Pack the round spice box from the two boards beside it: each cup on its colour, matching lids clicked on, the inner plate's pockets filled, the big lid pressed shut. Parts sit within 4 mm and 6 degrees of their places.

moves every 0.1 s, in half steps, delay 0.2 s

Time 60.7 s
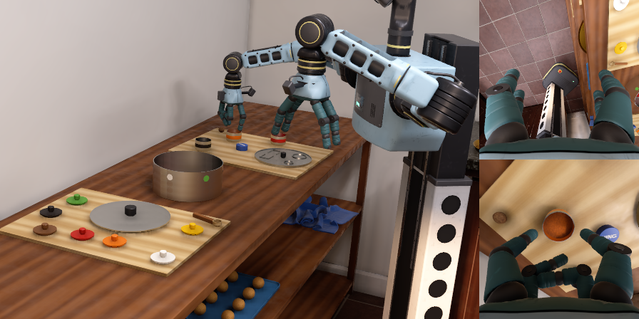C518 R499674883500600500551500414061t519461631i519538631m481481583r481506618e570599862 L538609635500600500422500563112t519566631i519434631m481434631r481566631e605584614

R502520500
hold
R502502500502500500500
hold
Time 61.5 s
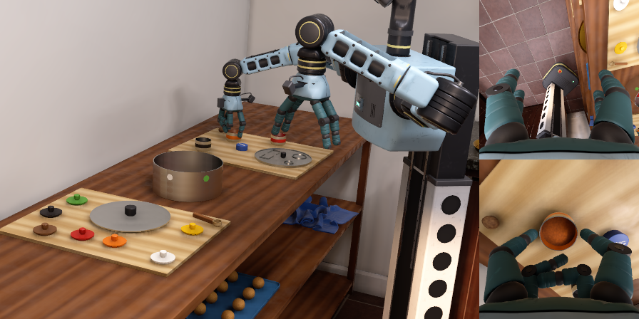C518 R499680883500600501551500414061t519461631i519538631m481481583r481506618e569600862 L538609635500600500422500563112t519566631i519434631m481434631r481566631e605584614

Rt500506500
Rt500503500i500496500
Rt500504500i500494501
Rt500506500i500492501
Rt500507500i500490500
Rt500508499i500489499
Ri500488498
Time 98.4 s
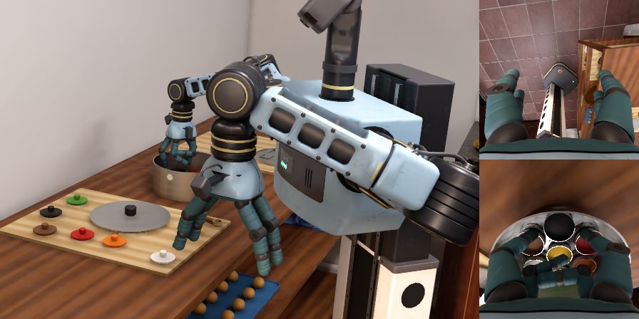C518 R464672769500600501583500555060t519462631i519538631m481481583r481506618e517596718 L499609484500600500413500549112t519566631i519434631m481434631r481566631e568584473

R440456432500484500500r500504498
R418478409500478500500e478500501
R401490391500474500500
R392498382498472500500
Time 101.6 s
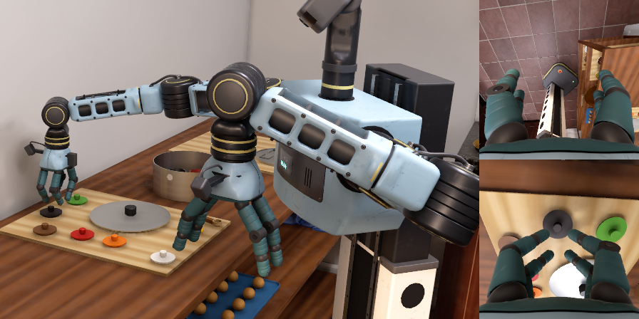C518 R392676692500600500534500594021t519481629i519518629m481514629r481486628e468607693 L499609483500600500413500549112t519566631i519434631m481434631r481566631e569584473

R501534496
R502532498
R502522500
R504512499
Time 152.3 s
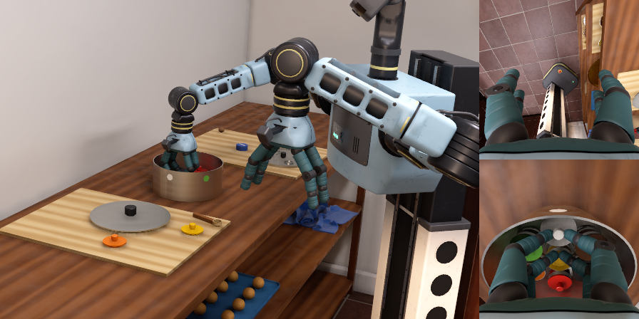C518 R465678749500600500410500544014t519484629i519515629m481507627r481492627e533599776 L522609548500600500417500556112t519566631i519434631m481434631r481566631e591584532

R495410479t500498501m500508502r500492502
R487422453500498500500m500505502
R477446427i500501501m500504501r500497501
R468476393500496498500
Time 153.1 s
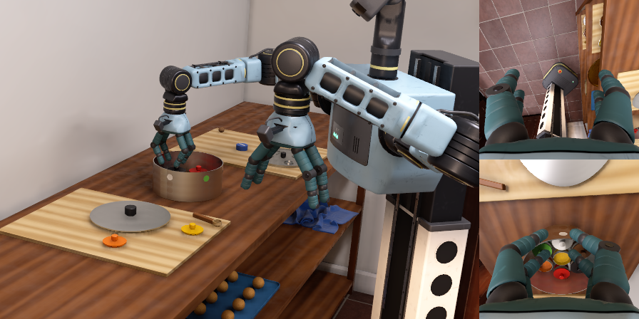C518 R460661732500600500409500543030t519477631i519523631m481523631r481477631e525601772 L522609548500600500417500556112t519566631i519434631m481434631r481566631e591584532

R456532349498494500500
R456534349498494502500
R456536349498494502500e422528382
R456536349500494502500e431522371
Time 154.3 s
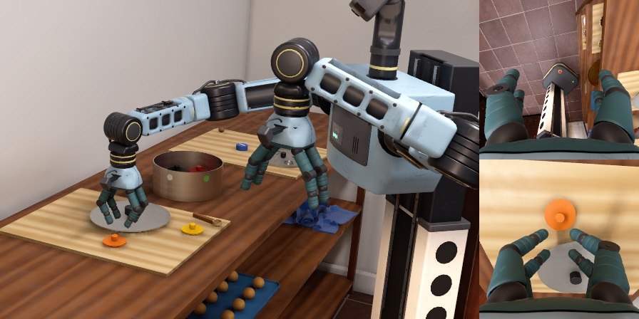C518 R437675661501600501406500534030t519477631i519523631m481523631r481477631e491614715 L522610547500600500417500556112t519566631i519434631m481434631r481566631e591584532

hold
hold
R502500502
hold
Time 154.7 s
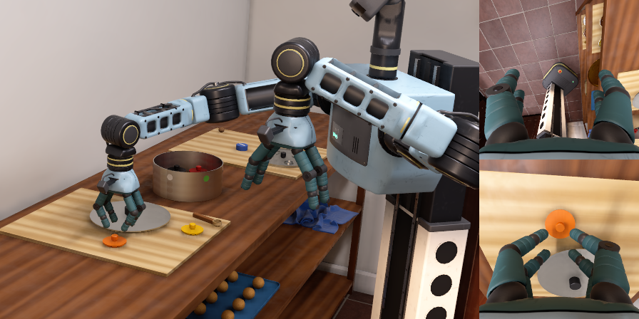C518 R436676659500600500406500533030t519477631i519523631m481523631r481477631e491614712 L522609547500600500417500556112t519566631i519434631m481434631r481566631e591584532

hold
R501500504
hold
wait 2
R502514502
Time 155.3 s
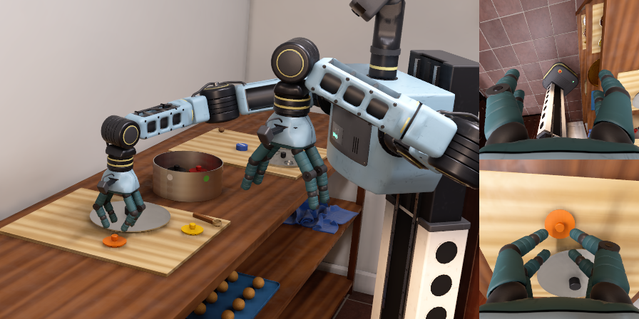C518 R436676659500600500406500533030t519477631i519523631m481523631r481477631e491614712 L522609547500600500417500556112t519566631i519434631m481434631r481566631e591584532

R500526502
R501536504
R501534504
R503522504
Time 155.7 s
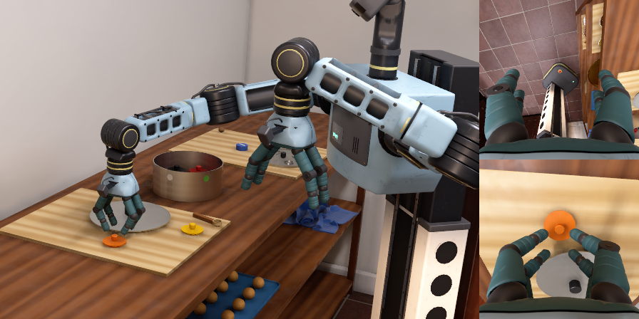C518 R436679659500600500406500533030t519477631i519523631m481523631r481477631e491615712 L522609547500600500417500556112t519566631i519434631m481434631r481566631e591584532

R502510502
hold
hold
hold
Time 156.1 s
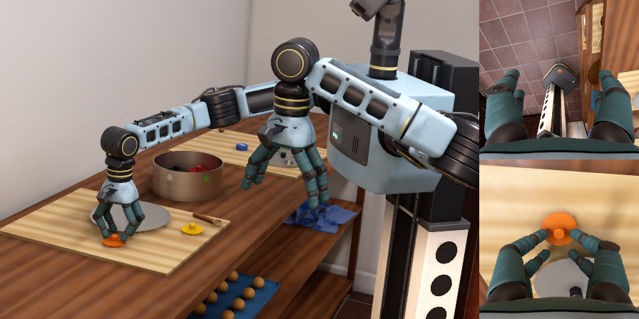C518 R436683659500600500406500533030t519477631i519523631m481523631r481477631e492617711 L522609547500600500417500556112t519566631i519434631m481434631r481566631e591584532

Rt500511500i500488500m500489500r500511500
hold
Rt500502500i500496499m500497499r500504499
Rt500506497i500487494m500488495r500512495
Rt500514493i500477487m500478488r500522488
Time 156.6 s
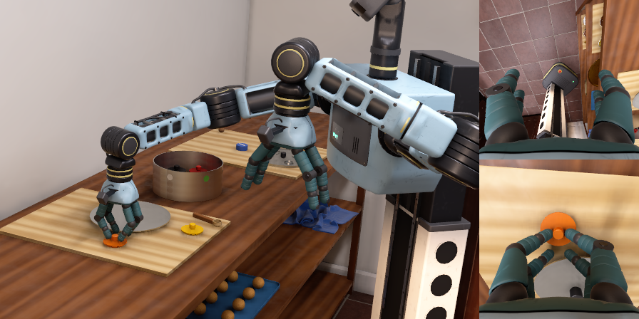C518 R436683659500600500406500533014t519485631i519515632m481515631r481485631e492617711 L522609547500600500417500556112t519566631i519434631m481434631r481566631e591584532

Rt500523489i500468481m500469482r500531482
Ri500470483m500477486r500524486
R502496502
R503486508500498500500i500470482
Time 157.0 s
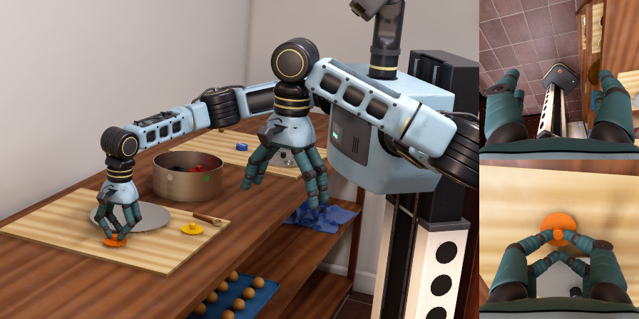C518 R436683659500600500406500533009t519487629i519512629m481505626r481495627e492617711 L522609547500600500417500556112t519566631i519434631m481434631r481566631e591584532

R508466515500494500500i500469482
R518452538500480500500t500520491e498480555
R532448570500462500500e504474594
R545450603500444500500
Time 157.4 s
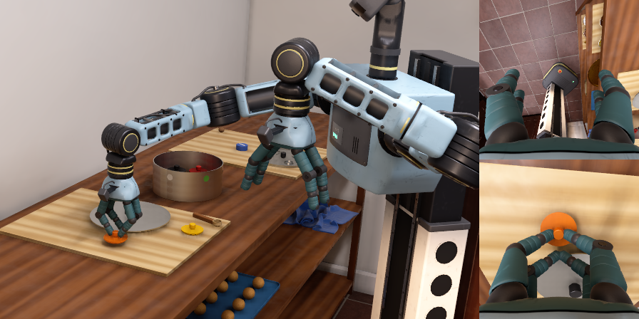C518 R437680660500600500405500531009t519487629i519512630m481506627r481496627e492616712 L522610547500600500417500556112t519566631i519434631m481434631r481566631e591584532

R557456629500432498500
R565458642500424498500t500519491i500471483m500479488r500520487
R568460646502420498500
R568460646502418498500t500518491i500472484m500480488r500519488
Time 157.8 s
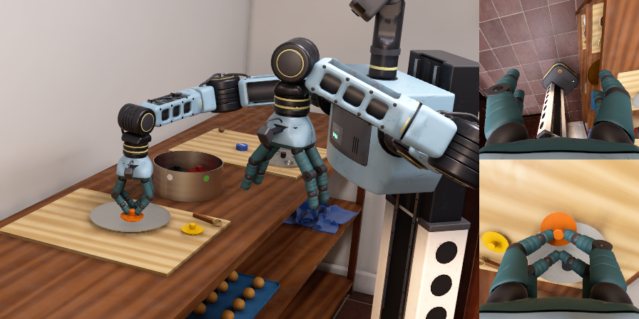C518 R444672677498600500400498499009t519487630i519512630m481506627r481496627e494612732 L522609547500600500417500556112t519566631i519434631m481434631r481566631e591584532

R568460646501418496500
R568460648501418496500t500517492i500473485m500481489r500518489
R568460648501418496500
R568464648502418498500
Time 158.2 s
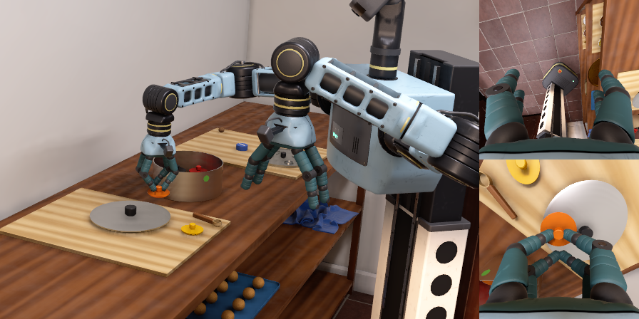C518 R455665702498600499412498453009t519487630i519512630m481506627r481496627e506607756 L522609548500600500417500556112t519566631i519434631m481434631r481566631e591584532

R568468648502418498500
R570478647502418498500
R570490647502416498500
R567500644502418498500
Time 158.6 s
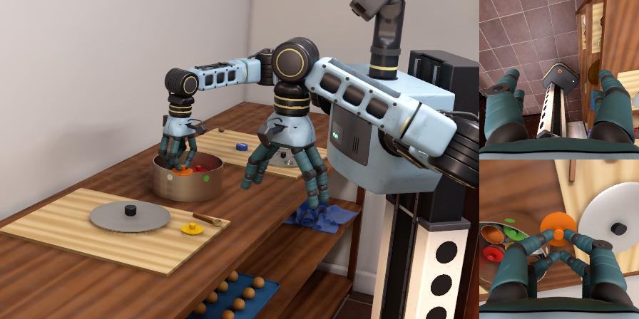C518 R466659727499600499443499418009t519487630i519512630m481506627r481496627e525601772 L522609548500600500417500556112t519566631i519434631m481434631r481566631e591584532

R563508638502424498500e602474523
R556510617502436498500e585482514
R544510591502450500500e564486507
R529506558502466500500
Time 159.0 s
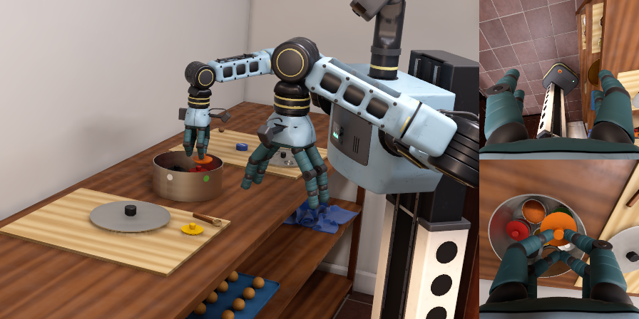C518 R477659751499600499487499401009t519487630i519512630m481506627r481496627e546594779 L522609548500600500417500556112t519566631i519434631m481434631r481566631e591584532

R517502530
hold
hold
hold
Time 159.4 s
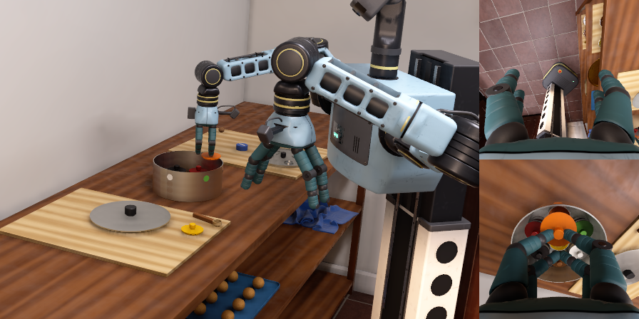C518 R481661760500600500506500400009t519487630i519512630m481506627r481496627e554592780 L522609548500600500417500556112t519566631i519434631m481434631r481566631e591584532

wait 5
R500512498499500508500
R499528496498500514500
R504548497499500520500
R506558499499500522500
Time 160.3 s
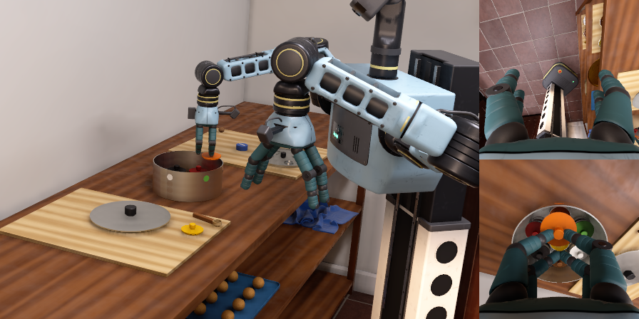C518 R481661760499600500506500400009t519487630i519512630m481506627r481496627e555592780 L522609548500600500417500556112t519566631i519434631m481434631r481566631e591584532

R508556499
R506548499
R504534499499500504500
R502524500
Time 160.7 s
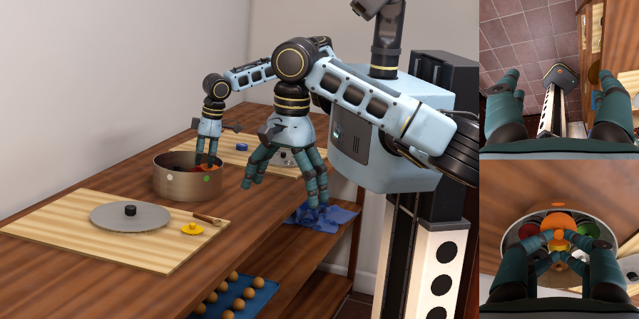C518 R481670760488599499506500400009t519487630i519512630m481506627r481496627e558591780 L522609548500600500417500556112t519566631i519434631m481434631r481566631e591584532

R504514499
R506508501500500498500
R506504501501500492500
R502506500502500486500
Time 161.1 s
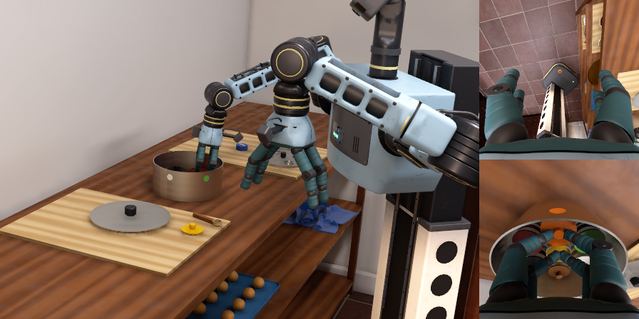C518 R482675760486599499506500400009t519487630i519512630m481506627r481496627e557591780 L522609548500600500417500556112t519566631i519434631m481434631r481566631e591584532

R496508499501500480500
R494510499501500480500
R496514499502500484500
R500516500
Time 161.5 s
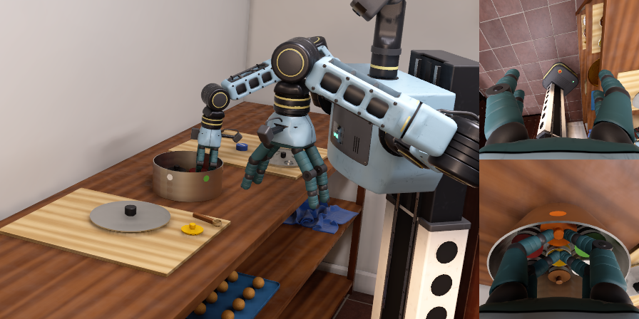C518 R482677760493600499506500400009t519487630i519512630m481506627r481496627e554592780 L522609548500600500417500556112t519566631i519434631m481434631r481566631e591584532

R502516500
hold
hold
Rt500518491i500472484m500480488r500519488
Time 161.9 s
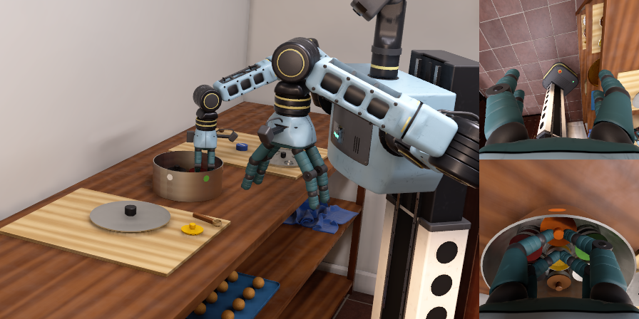C518 R482678760500600500506500400009t519487630i519512630m481506627r481496627e549593780 L522609547500600500417500556112t519566631i519434631m481434631r481566631e591584532

Rt500519491m500479487r500520487
Ri500471483
R502508502t500510496i500485493m500489494r500511494
R502502502t500500501i500501500m500501500r500499500
R500500502t500498500i500502500m500502500r500498500
R500498502t500496500i500504500m500504500r500496500
R502488500t500492500i500507500m500509501r500489501
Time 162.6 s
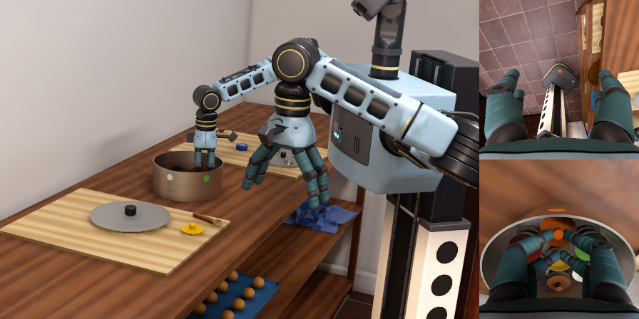C518 R482678760501600500506500400010t519486630i519512630m481507627r481495628e549593780 L522610547500600500417500556112t519566631i519434631m481434631r481566631e591584532

R502466500t500490501i500509501m500511502r500487502
R501440492500502502500t500495501m500511503r500488503
R501418480500506502500t500499501i500504501m500508502r500492502e518498501
R499418454500512500500e506502501
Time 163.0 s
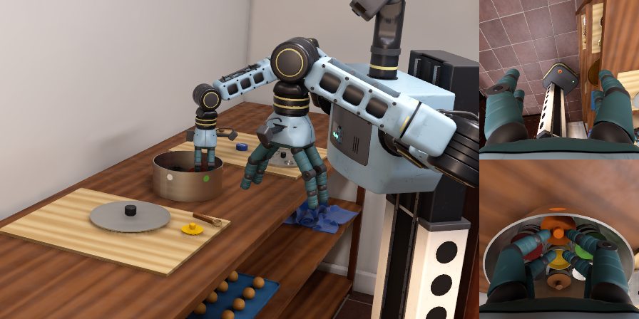C518 R481676760501600500506500400024t519478630i519519630m481514628r481486629e550593780 L522609548500600500417500556112t519566631i519434631m481434631r481566631e591584532

R497432426500520500500m500503501r500497501e484508498
R493456394500528498500e457514496
R489478370500536500500
R489494354498540500500
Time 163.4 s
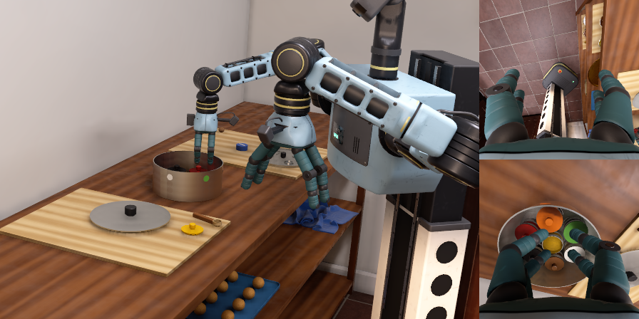C518 R481663754500600500500500400029t519477631i519523631m481522630r481478631e551593780 L522609548500600500417500556112t519566631i519434631m481434631r481566631e591584532

R490504348498542500500
R492516348498542500500
R492532352498540500500
R491544354498540500500
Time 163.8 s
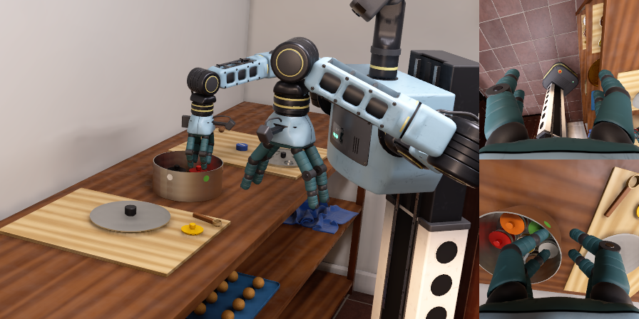C518 R479661730500600501478501402029t519477631i519523631m481523631r481477631e538597777 L522609548500600500417500556112t519566631i519434631m481434631r481566631e591584532

R491552354498540500500e388544425
R492554360498538500500
R493550370498536502500
R494542390498530502500
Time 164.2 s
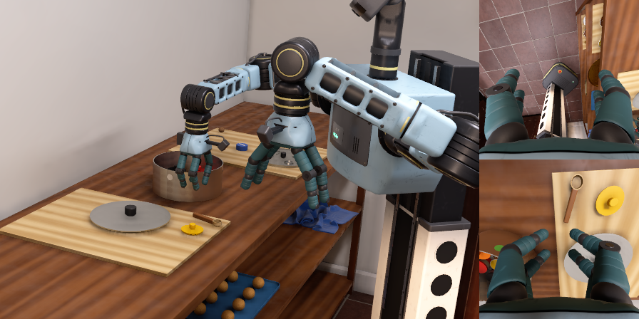C518 R477667705501600501455501411029t519477631i519523631m481523631r481477631e519604768 L522609548500600500417500556112t519566631i519434631m481434631r481566631e591584532

R496532416498522502500
R498522446498514502500
R500512474
R501506490498504500500
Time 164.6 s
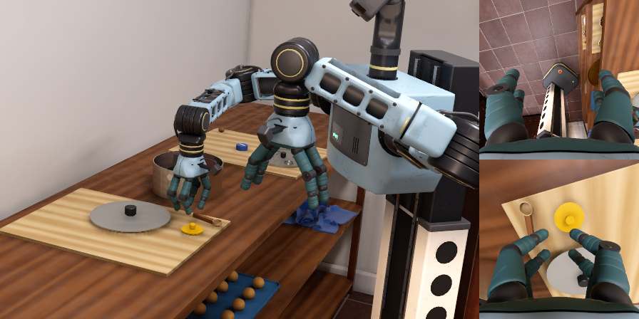C518 R476675685500600501439501420029t519477631i519523631m481523631r481477631e506611754 L522609547500600500417500556112t519566631i519434631m481434631r481566631e591584532

hold
hold
hold
R502498502
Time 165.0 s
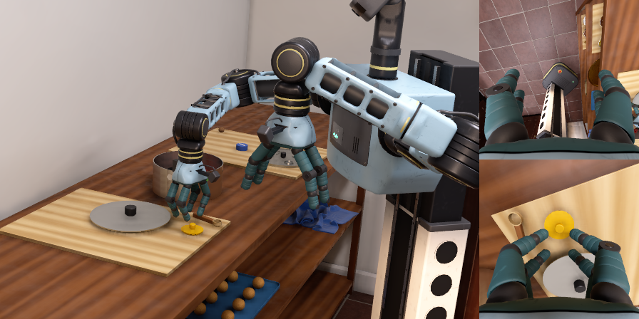C518 R475676681500600500437500423029t519477631i519523631m481523631r481477631e504612752 L522609547500600500417500556112t519566631i519434631m481434631r481566631e591584532

hold
R500506502
R499520504500500502500
R499532504
R501536504
R500528502
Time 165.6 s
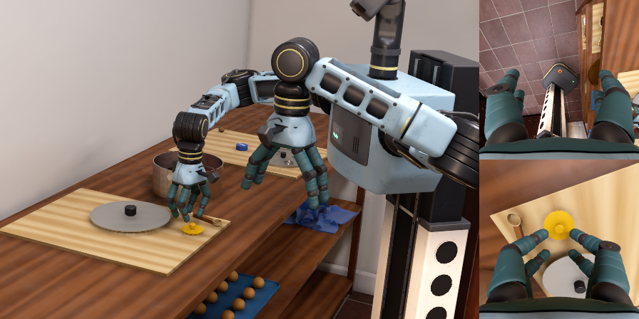C518 R475677682500600500437500423029t519477631i519523631m481523631r481477631e504612752 L522609547500600500417500556112t519566631i519434631m481434631r481566631e591584532

R502516502
hold
hold
hold
